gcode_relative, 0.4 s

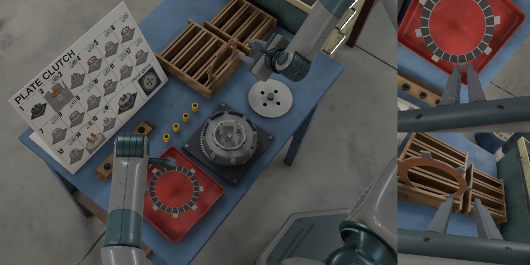R 645 -210 894, 71 -26 -65, 1 -92 38, 42. L 602 307 851, 0 0 -100, -67 74 0, 13. Camera 191 574 2140, 28 -34 -90, -77 -63 0

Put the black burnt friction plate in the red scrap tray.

T1 G91 G1 X17.9 Y-0.4 Z-0.5 A-0.4 B-0.3 C0.0 S42.0
T2 G91 G1 X-0.1 Y-0.3 Z-28.4 A0.0 B0.0 C0.0 S3.7
